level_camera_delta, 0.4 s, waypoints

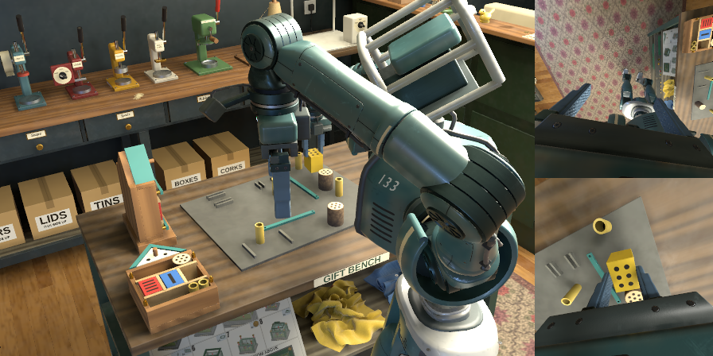R 108 829 1705, 0 100 1, 94 0 34, 42. L -4 399 710, 0 100 0, -7 0 100, 110. Base. Camera 935, -2 48 88, 100 5 0

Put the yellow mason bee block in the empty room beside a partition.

R473449450500499499490 L500500500 B500500500
